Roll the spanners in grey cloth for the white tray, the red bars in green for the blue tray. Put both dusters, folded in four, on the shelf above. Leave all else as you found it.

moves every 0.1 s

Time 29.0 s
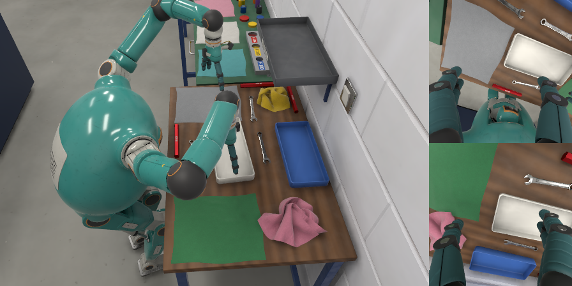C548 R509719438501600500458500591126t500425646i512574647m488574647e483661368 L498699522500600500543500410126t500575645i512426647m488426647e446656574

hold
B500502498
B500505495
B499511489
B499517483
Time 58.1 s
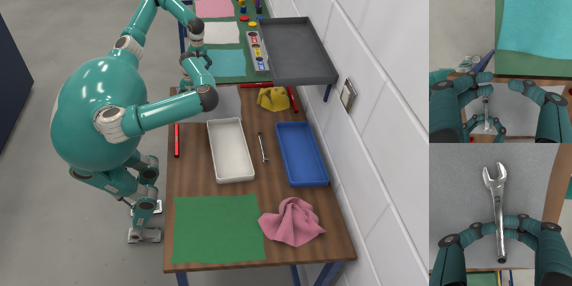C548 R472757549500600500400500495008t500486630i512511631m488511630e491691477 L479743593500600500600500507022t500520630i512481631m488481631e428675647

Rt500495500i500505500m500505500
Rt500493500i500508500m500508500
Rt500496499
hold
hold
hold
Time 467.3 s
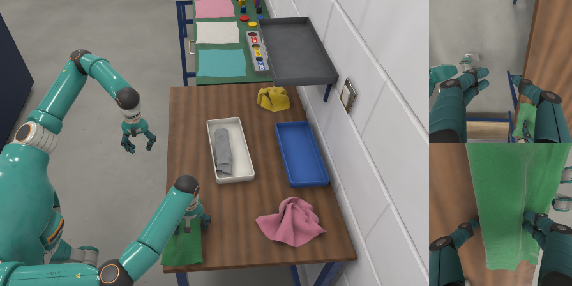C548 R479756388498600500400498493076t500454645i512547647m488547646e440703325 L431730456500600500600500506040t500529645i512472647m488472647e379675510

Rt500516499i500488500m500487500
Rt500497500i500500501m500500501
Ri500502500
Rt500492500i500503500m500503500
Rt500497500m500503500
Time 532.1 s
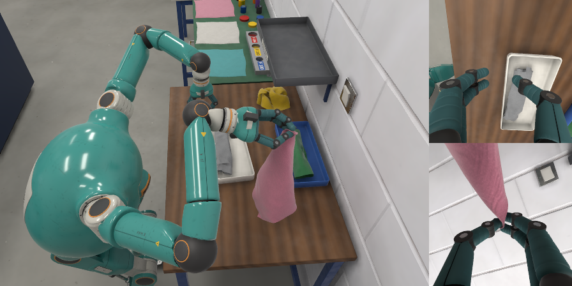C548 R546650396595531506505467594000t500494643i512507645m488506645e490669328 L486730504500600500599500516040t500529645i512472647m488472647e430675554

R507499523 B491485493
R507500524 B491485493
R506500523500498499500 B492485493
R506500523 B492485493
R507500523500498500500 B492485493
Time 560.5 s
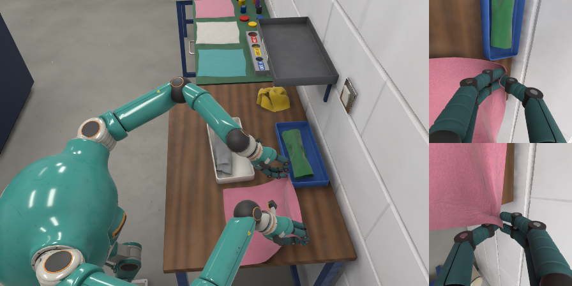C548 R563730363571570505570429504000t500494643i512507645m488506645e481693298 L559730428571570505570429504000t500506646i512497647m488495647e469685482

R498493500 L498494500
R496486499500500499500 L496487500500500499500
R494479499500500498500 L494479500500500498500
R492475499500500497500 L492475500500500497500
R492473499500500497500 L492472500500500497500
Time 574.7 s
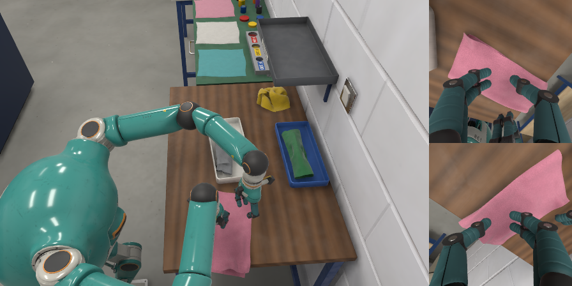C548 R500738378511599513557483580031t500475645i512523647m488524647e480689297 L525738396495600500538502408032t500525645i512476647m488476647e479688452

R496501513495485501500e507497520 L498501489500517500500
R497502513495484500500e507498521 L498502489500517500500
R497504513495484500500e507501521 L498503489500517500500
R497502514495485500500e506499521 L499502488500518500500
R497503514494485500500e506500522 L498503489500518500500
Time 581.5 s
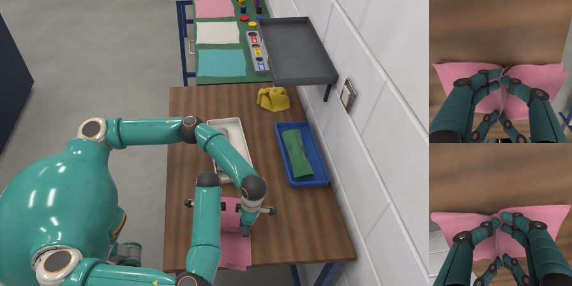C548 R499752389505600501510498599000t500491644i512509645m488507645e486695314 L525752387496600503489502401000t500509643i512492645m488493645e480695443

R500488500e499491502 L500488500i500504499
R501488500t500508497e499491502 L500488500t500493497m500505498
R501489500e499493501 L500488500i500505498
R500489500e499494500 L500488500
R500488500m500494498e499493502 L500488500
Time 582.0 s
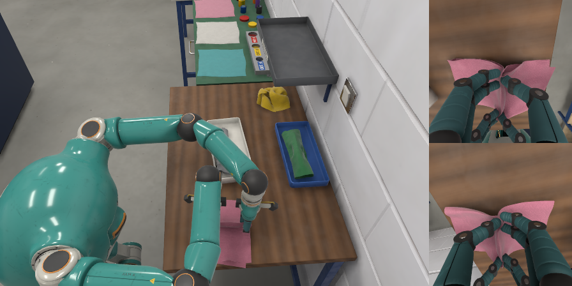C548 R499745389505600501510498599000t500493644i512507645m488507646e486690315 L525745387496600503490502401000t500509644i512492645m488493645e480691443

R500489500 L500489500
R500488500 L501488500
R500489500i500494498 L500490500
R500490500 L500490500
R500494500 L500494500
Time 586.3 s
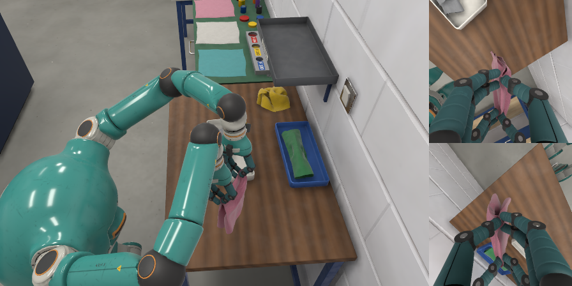C548 R505697378517598495414518548000t500493644i512507645m488507646e474662313 L518697401513598488586483452000t500509644i512492645m488493645e467663464

R505494498498486495500 L494494504497486496500
R505493498498486495500 L494494504497486496500
R505494499498486496500 L493494503498487495500
R505494499498486495500 L493494502499487495500
R505494499499486495500 L493493503499486495500
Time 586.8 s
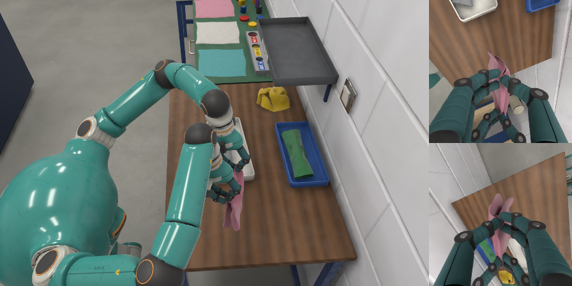C548 R508693378528596498407527523000t500493644i512507645m488507646e474661311 L515693403525596489593473477000t500509644i512492645m488493645e463659470

R506494500499486495500 L493493502499486495500
R506494500499486495500e497498494 L493494502500486495500
R506494500500486495500 L493494501500486495500
R505493500500486495500 L494494501500486495500
R504493500500488495500 L494492501500487494500
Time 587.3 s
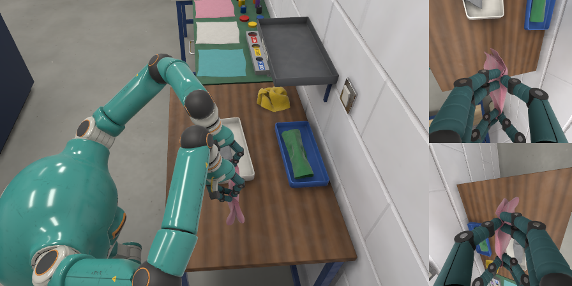C548 R512689378536593505407536498000t500493644i512507645m488507646e473662308 L511690404536593497593464502000t500508644i512492645m488493645e459655471

R502489501500493492500 L495489501500492492500
R499485502501497489500 L496485501500498489500
R497481502501499486500 L497482502501500487500
R497479502501500485500 L497479502501500486500e494497507
R497479502501500485500 L497479501501500485500e495498507
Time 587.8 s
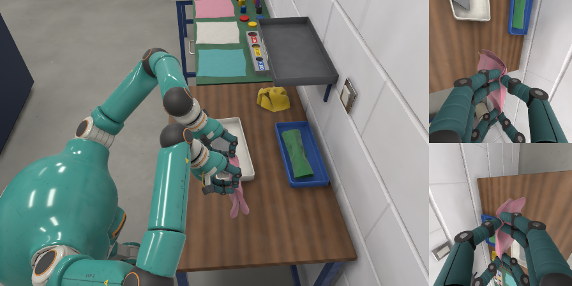C548 R511680379556582508418557494000t500493644i512507645m488507646e470659305 L510680405556583499582444505000t500508644i512492645m488493645e455651473

R498480502501500485500 L498480502501500485500e496499507
R498480502501500485500 L497480502501500485500e497501506
R498480502501500486500 L497480502501500485500
R497480502501500486500i500494498 L498480502501500485500
R497479502502500485500 L498479502501500485500e497499504
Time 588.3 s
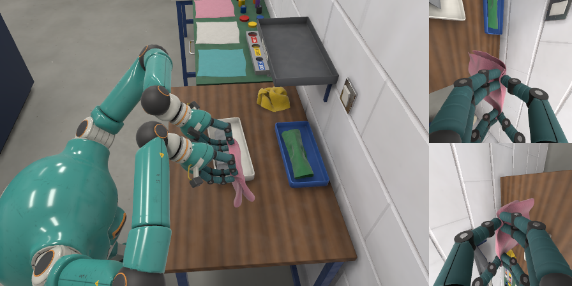C548 R511668380577564509436577496000t500493644i512507645m488506646e466654303 L509668406577563501563423504000t500508644i512492645m488493645e452650477

R498482502501500487500 L498482501501500487500e502503503
R499486501501500489500 L499486501501500490500e501502502
R499492501 L499492501501500494500
R500497500500500498500
hold
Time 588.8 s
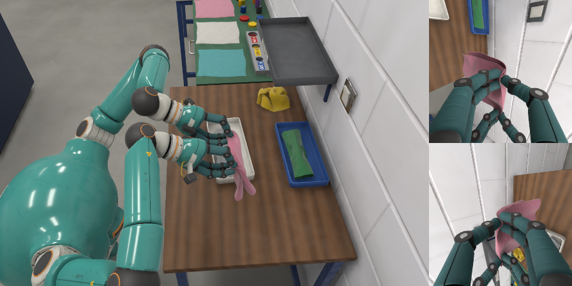C548 R510663380584553510447585497000t500493644i512507645m488506646e465653303 L508663406585553501553415503000t500508644i512492645m488493645e452651478

hold
hold
hold
hold
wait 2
B500501500
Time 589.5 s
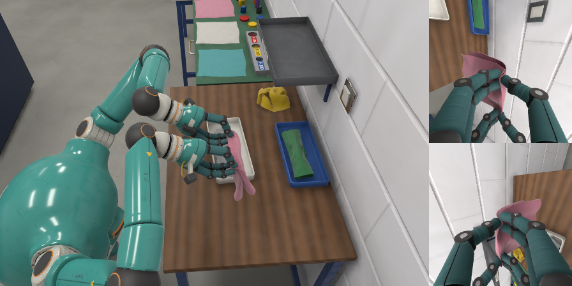C548 R510663380584553510447585497000t500493644i512507645m488506646e465653303 L508663406585553501553415503000t500508644i512492645m488493645e452651478

B500506500
B500512500
B500518500
B500523500
B500527501
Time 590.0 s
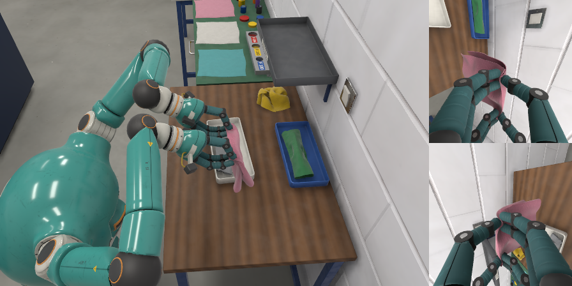C548 R510663387584553510447585497000t500493644i512507645m488506646e464653310 L508663413585553502553415503000t500508644i512492645m488493645e451651485

B500531501
B500534500
B500535500
B500535500
B500535500
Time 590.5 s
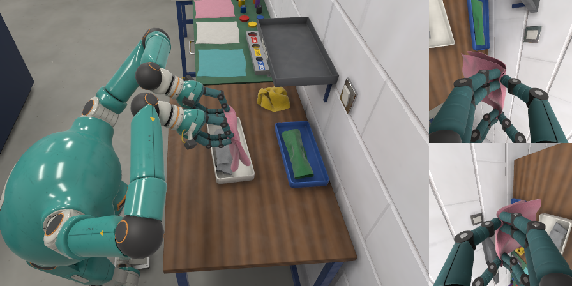C548 R509663407584553510447585497000t500493644i512507645m488506646e463653328 L507663434585553502553415503000t500508644i512492645m488493645e450651503

B500533500
B500530501
B500526501
B500522500
B500516500
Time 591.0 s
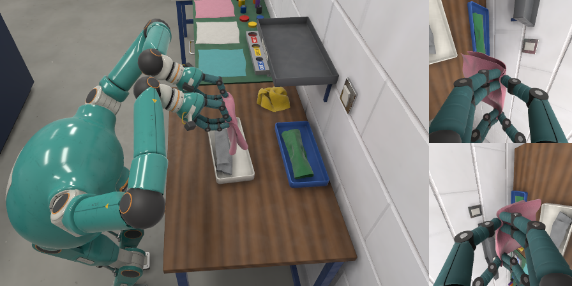C548 R508663422584553510447585496000t500493644i512507645m488506646e462653344 L506663449585553502553415503000t500508644i512492645m488493645e449651519

B500510500
B500505500
B501503500
B502505500
B503510500
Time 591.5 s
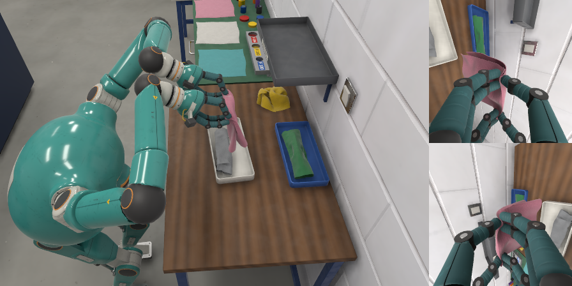C548 R508663425584553510447585497000t500493644i512507645m488506646e462653348 L506663451585553502553415503000t500508644i512492645m488493645e449651522

L501500502 B505515500
B507519501
B508523501
B509526500
B510529500
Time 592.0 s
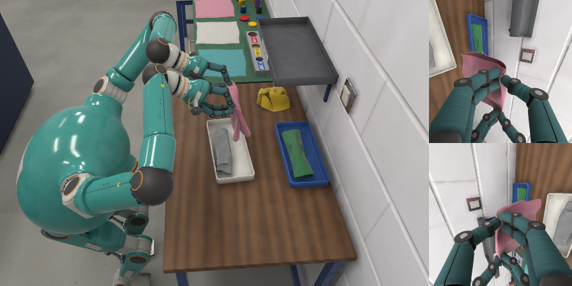C548 R511663438584553510447585496000t500493644i512507645m488506646e465653359 L509663464585553502553415503000t500508644i512492645m488493645e452651533

B512532500
B512534500
B513536501
B513537501
B513538500
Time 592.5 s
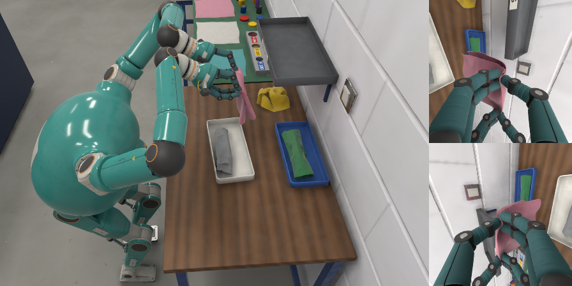C548 R517663458584553510447585496000t500493644i512507645m488506646e471653378 L515663484585553502553415503000t500508644i512492645m488493645e457651553

B513538500
B514538501
B513537501
B513535500
B512533500
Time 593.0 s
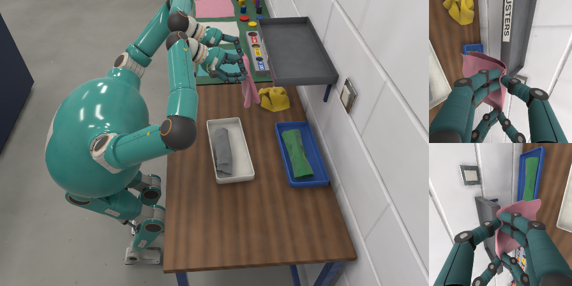C548 R523663478584553510447585496000t500493644i512507645m488506646e477653399 L521663505585553502553415504000t500508644i512492645m488493645e463651573

B511531500
B510528500
B509525501
B507521501
B506517500
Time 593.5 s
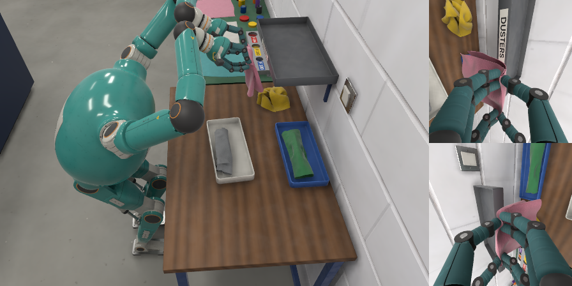C548 R527663493584553510447585496000t500493644i512507645m488506646e481653414 L525663519585553502553415504000t500508644i512492645m488493645e467651588

R499500499 B505513500
B503509500
B501505500
hold
hold
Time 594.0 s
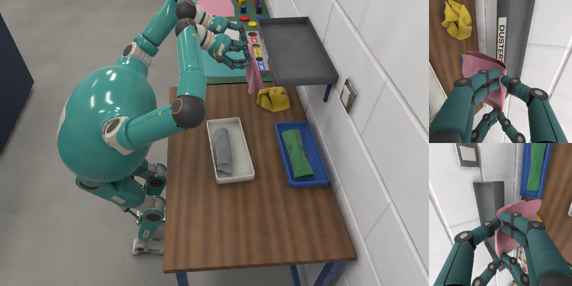C548 R527663496584553510447585496000t500493644i512507645m488506646e482653418 L525663522585553502553415504000t500508644i512492645m488493645e468651593

hold
hold
hold
hold
hold
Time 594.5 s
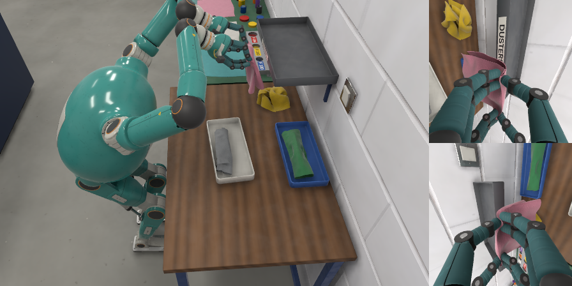C548 R527663496584553510447585496000t500493644i512507645m488506646e482653418 L525663522585553502553415504000t500508644i512492645m488493645e468651593

hold
R506498500 L506498500
R512496500 L512496500
R516495500500500501500 L516495500500500501500
R516494500 L517494499
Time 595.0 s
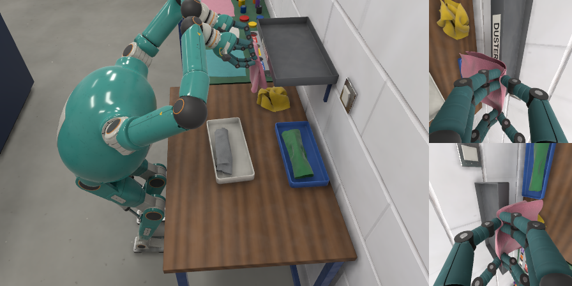C548 R532661496584554510446584496000t500493644i512507645m488506646e483653419 L531661522584554502554416504000t500508644i512492645m488493645e469651592

R516493500 L517494500500501501500
R516493500500500500500 L517494500
R517494500500501501500 L517493500
R517494500 L517493499
R517494501 L517494500499500501500
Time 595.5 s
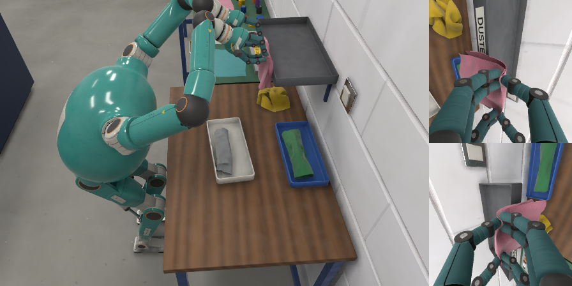C548 R541658496583555510445583497000t500493644i512507645m488506646e485654421 L540658522584555502555416503000t500508644i512492645m488493645e472652589

R517494500500500500500 L517494500
R517495500 L517495500500501500500
R517496500 L517497500500501500500
R518498500500500501500 L518498500500500501500
R518500500500500502500 L518500500500500502500
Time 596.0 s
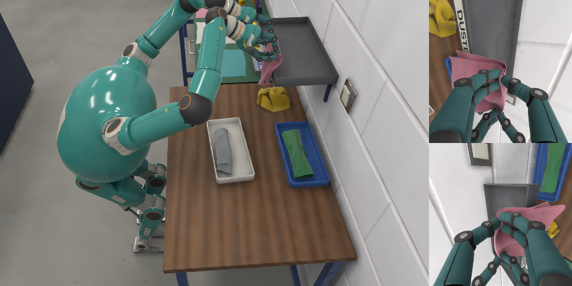C548 R551656496582556509444582497000t500493644i512507646m488506646e486655424 L549656522582557501557418503000t500508644i512492645m488493645e474653585

R518502500500500502500 L518502500
R518504501500500502500e503501507 L518504500500500502500
R517505501500500502500e503501507 L517505500500500502500
R516505500500500502500e503502506 L517506500500500502500
R517506500500500502500 L517506500500500502500
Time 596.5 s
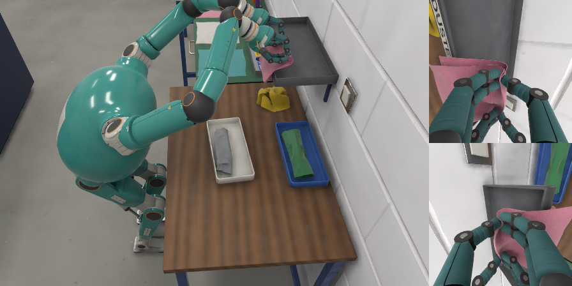C548 R560659496579560509440580496000t500493644i512507646m488506646e488656428 L559659522580560501560420503000t500508644i512492645m488493645e478655580

R517506500500500502500 L517506500499500502500
R517506501500500502500 L517506500499500502500
R517506501500500502500 L517507500500500502500
R517506500500500502500 L517507500500500502500
R517506500500500502500 L516506500500500502500
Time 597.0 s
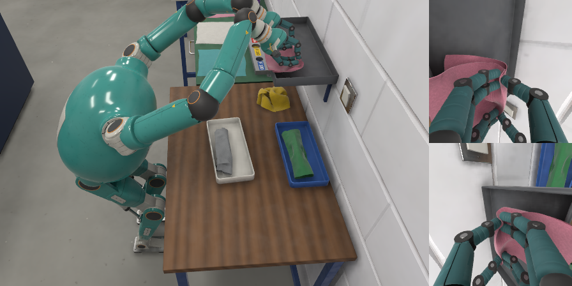C548 R569662496577563509437577496000t500493644i512507646m488506646e491659432 L567662522578563500563423504000t500508644i512492645m488493645e481658575

R517506501500500502500 L516506500500500502500
R516507501499500502500 L516507500500500503500
R516508500499500502500 L517508501
R516508500500500502500 L517508500500500502500
R517507501500500502500 L516508500500500502500
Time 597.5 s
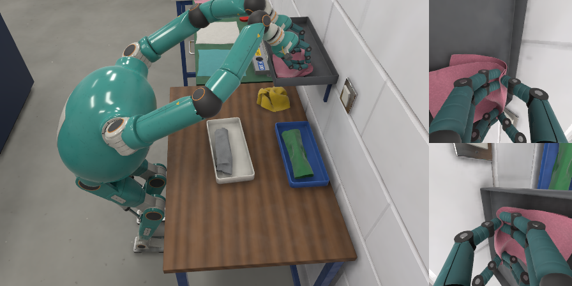C548 R578667496574567509433574496000t500493644i512507646m488506646e493661438 L577667522574567500567426504000t500508644i512492645m488493645e484660568

R516507501500500502500 L516508500500500502500
R516508501500500502500 L516508501500500502500
R516508501500500502500 L516508501499500502500
R514507501500500502500 L514508500499500502500
R511506501 L512507500500500502500
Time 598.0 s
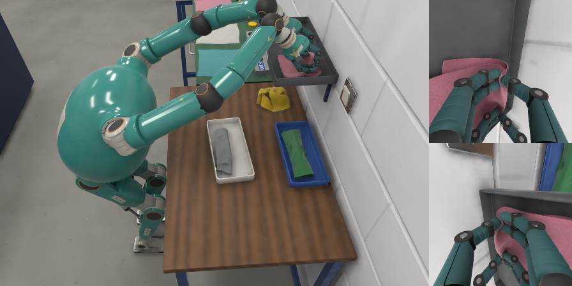C548 R586671496571570509430571496000t500493644i512507646m488506646e495664447 L584671523571570500570429505000t500508644i512492645m488493645e487663559

R507503500 L507503500
R503501500500500500500
hold
hold
hold
